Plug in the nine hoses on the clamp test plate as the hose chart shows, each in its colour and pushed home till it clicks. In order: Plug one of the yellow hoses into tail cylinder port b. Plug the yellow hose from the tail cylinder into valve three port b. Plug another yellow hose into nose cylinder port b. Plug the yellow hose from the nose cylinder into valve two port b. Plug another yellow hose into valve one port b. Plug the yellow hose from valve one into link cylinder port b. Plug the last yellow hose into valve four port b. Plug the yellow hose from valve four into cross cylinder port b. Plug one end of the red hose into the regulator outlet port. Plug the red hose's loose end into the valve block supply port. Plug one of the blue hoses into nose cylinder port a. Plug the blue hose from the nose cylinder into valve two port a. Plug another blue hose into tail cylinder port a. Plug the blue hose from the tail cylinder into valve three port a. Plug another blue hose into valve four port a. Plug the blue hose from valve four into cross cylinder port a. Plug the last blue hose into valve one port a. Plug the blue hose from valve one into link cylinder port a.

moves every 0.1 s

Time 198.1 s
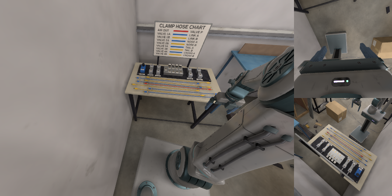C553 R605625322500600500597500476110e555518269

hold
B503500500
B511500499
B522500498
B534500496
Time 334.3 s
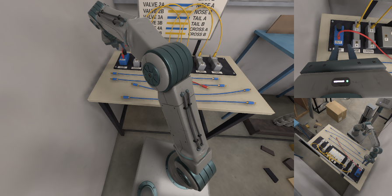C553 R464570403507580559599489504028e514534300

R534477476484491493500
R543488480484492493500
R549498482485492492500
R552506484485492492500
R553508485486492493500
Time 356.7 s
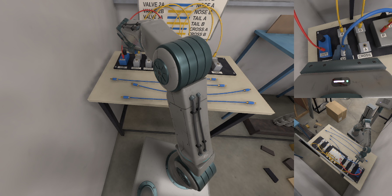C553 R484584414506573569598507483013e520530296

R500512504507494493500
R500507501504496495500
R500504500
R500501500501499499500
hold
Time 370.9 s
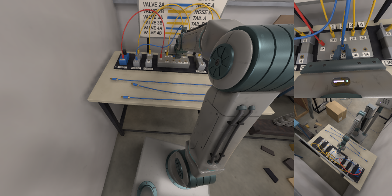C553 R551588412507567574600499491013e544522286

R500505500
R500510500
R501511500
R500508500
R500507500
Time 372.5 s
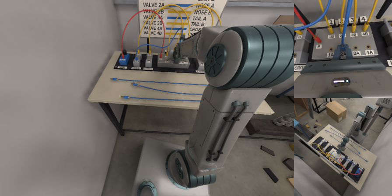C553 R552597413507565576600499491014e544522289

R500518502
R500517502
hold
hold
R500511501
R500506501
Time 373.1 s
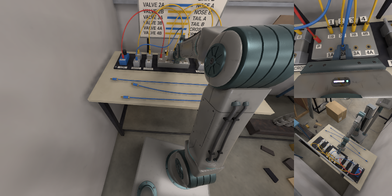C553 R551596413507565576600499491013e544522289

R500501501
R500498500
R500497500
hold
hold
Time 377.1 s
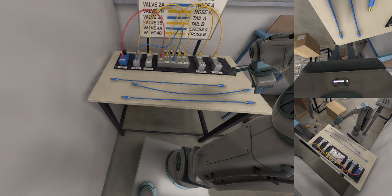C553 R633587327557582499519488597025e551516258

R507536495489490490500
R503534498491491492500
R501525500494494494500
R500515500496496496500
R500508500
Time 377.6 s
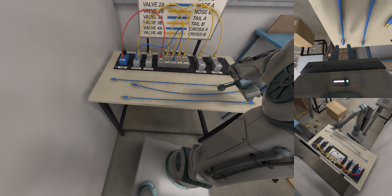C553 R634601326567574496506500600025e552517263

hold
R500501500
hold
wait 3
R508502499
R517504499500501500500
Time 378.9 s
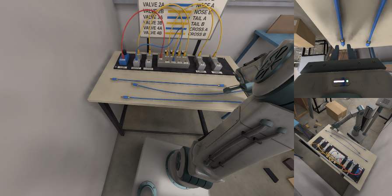C553 R645607325566575494510500600020e555519273

R500515501
R501508499
R500503500
hold
R500502500500500500497
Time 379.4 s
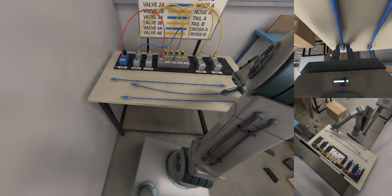C553 R645610326567574494510500600020e556519276

hold
R500502501500500500482
hold
hold
hold
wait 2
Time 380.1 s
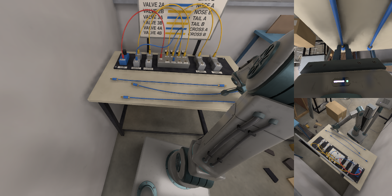C553 R645610325567574493510500599013e556519276

R500493502501500501500
R500482502503501503500
R499473503506505505500
R498470505509508508500
R497469507511510510500
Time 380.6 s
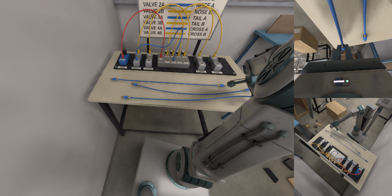C553 R644599327560580496519491598013e555518270

R498468506511511510500
R498470507511510509500
R498472509511510509500
R497474511512511510500
R496478515511510510500
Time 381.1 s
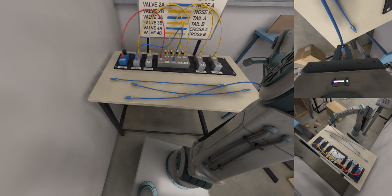C553 R643583332544590504541476588013e555518269

R496482517511510510500
R495485520511510509500
R494488523512510509500
R493492526512510510500
R493495530511510510500
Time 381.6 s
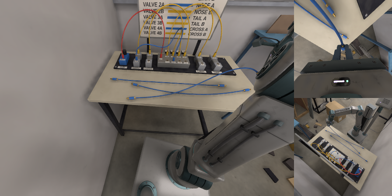C553 R640577344530594517561468572013e558519274

R492497532511510510500
R491499533512511509500
R492500533512511509500
R492500533511510510500
R492500533511510510500
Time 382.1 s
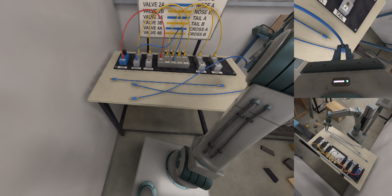C553 R636576362518593531580468551013e562522283

R492499533512510509500
R492499533512510509500
R492500533512510510500
R492500533512510510500
R492500535512510509500
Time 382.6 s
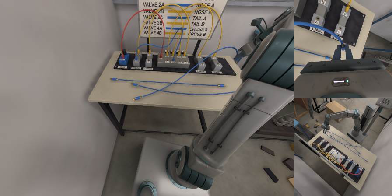C553 R632576380510587549593474528013e564524289

R492500536511510509500
R492503535511510510500
R493505532512510510500
R496510526512511510500
R498513521512511509500e500503506
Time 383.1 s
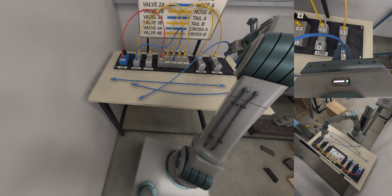C553 R628579397506576565599488505013e566527294

R501518516511510509500
R501522513510509508500
R501518507507506506500
R500510502504504503500
R500504500502502502500
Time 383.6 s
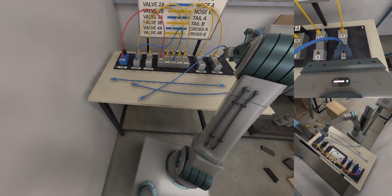C553 R629587402507568573600499492013e567528296

R500502500501501501500
R500501500
hold
hold
hold
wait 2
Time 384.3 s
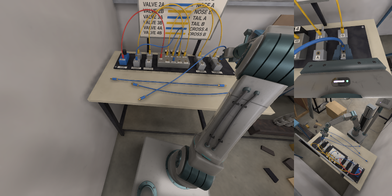C553 R629588402507567574600500491013e567528295

R500505499
R500510499
R500511499
R500509499
R500507500
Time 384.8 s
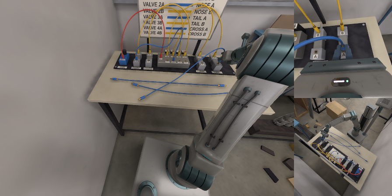C553 R629593402507567574600500491013e568528296

R500507500
hold
hold
hold
R500508501
R500513501
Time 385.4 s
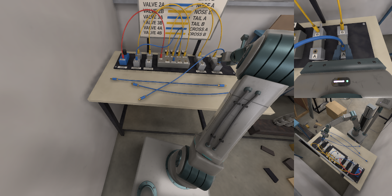C553 R629594402507567574600499491013e569528296

R500516502
R500516502
R500519502499500501500
R500519502
R500517502
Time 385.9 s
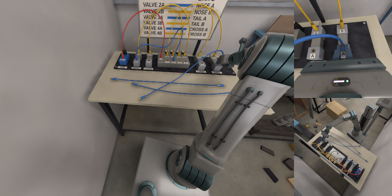C553 R629596402507565576600499491013e570529296

hold
hold
R500511502
R500506502
R500501501
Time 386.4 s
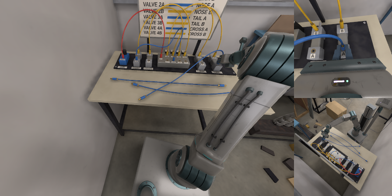C553 R629596402507566575600500491013e570529296

R500498501
hold
R500497500
hold
hold
R500498500500500500515
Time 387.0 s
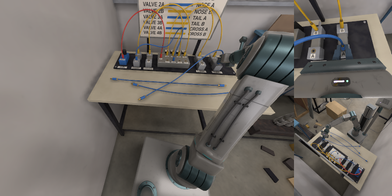C553 R629596402507567574600500491013e569529296

hold
hold
hold
R499497496
R498489488
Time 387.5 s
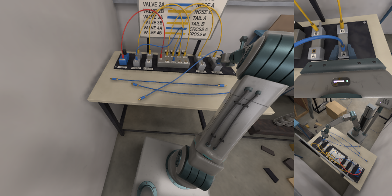C553 R628595401507567574600500491028e569528296

R497480481499501500500
R495474477496502502500
R491468476493503504500
R489462474489504506500
R485459472487505507500
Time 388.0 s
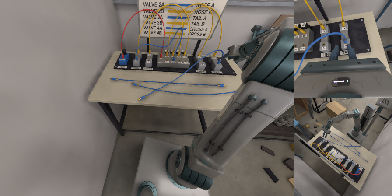C553 R625582391506572569599503487028e562523286

R482460471485507508500
R475467472484507508500
R467476474484507508500
R458487477485507508500
R452496479485507508500
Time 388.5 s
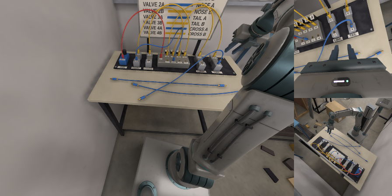C553 R610564375501589545595513471028e556520279

R448504482485506508500
R447508483486506508500
R447509484486506508497
R447509483486506508500
R447509484486506508500
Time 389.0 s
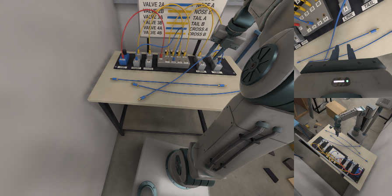C553 R582568366492597521588517456025e551518273

R447509483486506508500
R447508484486506508500
R448508483487506508500
R448508484487505508500
R448508484486506508500
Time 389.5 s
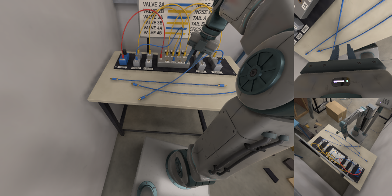C553 R553572357479598499580517442025e548518272

R447508484486506508500
R447509483487506508500
R449512484487506508500
R451517484486506508500
R455524484485506508500
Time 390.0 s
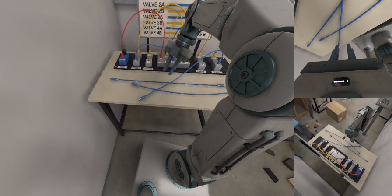C553 R525579348464591478570511430025e545518274

R461532485485507509500
R467538487486507509500
R473540488488506508500
R481534490490505506500e492504516
R488524494493503504500
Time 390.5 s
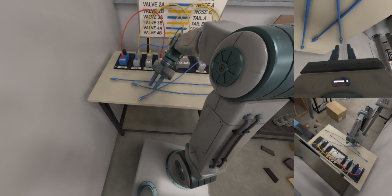C553 R509598341449577462561502421025e542520282

R493514497496502502500
R497506499
R499502499
hold
R500501500
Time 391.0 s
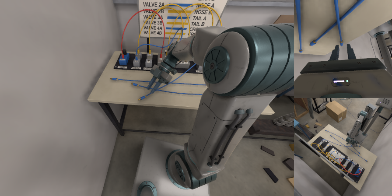C553 R507602340447575461559500419025e541521284

hold
R500500500
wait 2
R493501496500502501500
R486503492500504501500
R480505489500505500500
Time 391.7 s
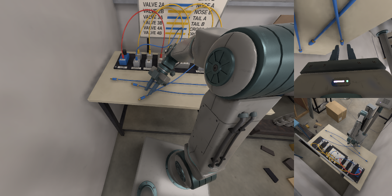C553 R503603338445574463556501417025e541521282

R479508489499505500500
R485512492500503500500
R492515496500502500495
R497516498
R499515499
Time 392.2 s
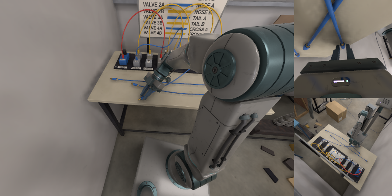C553 R497610335443574465553500415020e540520281

R500509500
hold
R500503501500500499497
hold
R501503500500500500483
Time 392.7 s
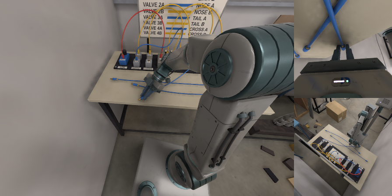C553 R497611336443574465552500415013e539521282

hold
hold
hold
R503491499501499498500
R505477499503498497500
R509461499506497496500
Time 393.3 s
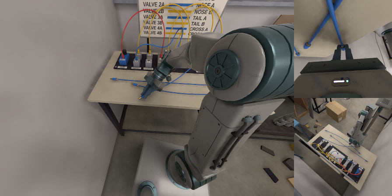C553 R497608335444575465553500415013e540520279

R513452499509496495500
R515448498511495494500
R516448498511494494500
R516448499511494494500
R516448500511495494500
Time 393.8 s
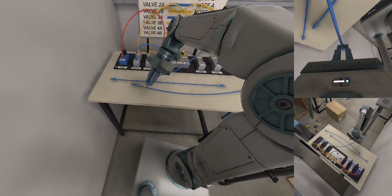C553 R506579335456587477562511422013e546517262

R516447499511496494500
R516448499512495494500
R516448500512495494500
R518449503513495493500
R521451509514495493500
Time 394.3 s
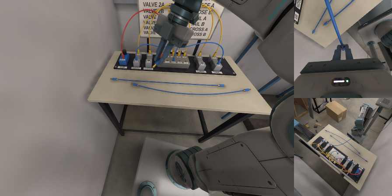C553 R515550335468595495570520431013e548516254

R524454516515494492500
R528462526515494492500
R531471534514494492500
R533481541513495492500
R533489546511495491500
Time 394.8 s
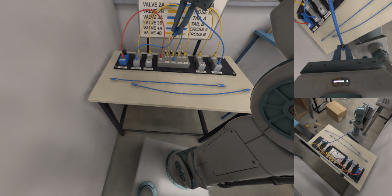C553 R530531349481597517580525445013e546517263

R532496548510495492500
R531500549509495493500
R531501548509495493500
R531501548509494492500
R531504548509494492500
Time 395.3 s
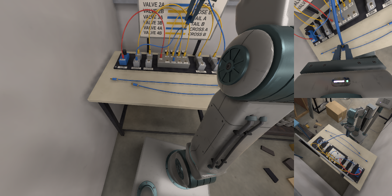C553 R547530375493595531588521458013e545520282

R530510548510494493500
R526520545511494492500
R522528541512494492500
R515538535512494492500e496497492
R510546528512494492500
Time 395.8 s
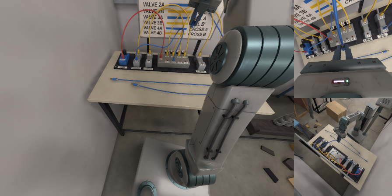C553 R561542398502587548595514472013e546523289

R504550521511494493500
R503551517511495494500
R501553516510495494500
R500553515510495494500
R500553513510495494500
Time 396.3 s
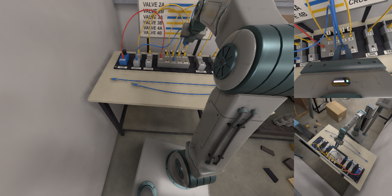C553 R563569408506576565599505484013e545521284

R500550510510495495500
R500539506508496496500
R500526502505497497500
R500514499
R499507499501500500500
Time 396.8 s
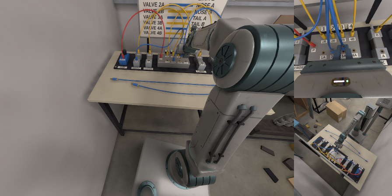C553 R563587411507567574600500491013e546521285

hold
R500501500
R500501500
hold
hold
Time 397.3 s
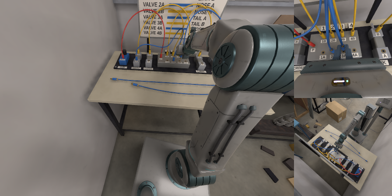C553 R563588411507567574600500490013e546521286

hold
R500505500
R500509500
R500510500
R500508500
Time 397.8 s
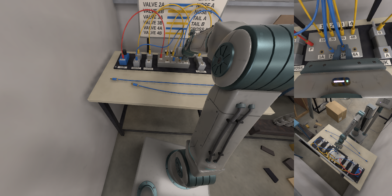C553 R563592411507567574600500490013e546522287

R500508500
R500507500
R500504500
hold
hold
R500508501
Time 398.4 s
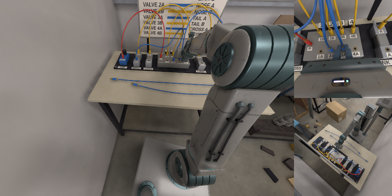C553 R563593412507566574600500490013e546522287

R500513501
R500516501
R500517501
R500519502498499500500
R500517502
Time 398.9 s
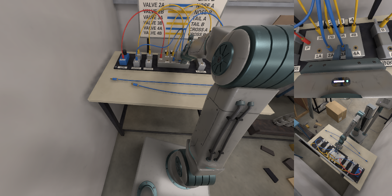C553 R563596412507565576600500490013e547522289

R500517502
hold
R501517501
hold
hold
R501511501
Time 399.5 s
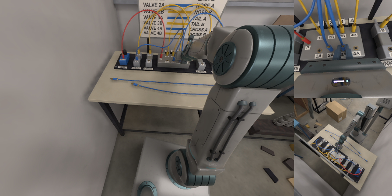C553 R563596412507564576600500491013e548522289

R501505501
R501501501
R501498500
R501497500
hold
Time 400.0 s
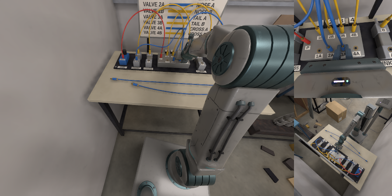C553 R563596411506567574600500491013e547522288

hold
R501497499500501500515
hold
R500500499
R498502500
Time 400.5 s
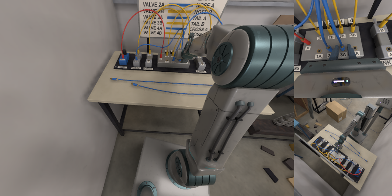C553 R563595412507567574600500490028e547522288

R498497496
R499489487
R499483481499498498500
R498480479497496497500
R498479480493494494500
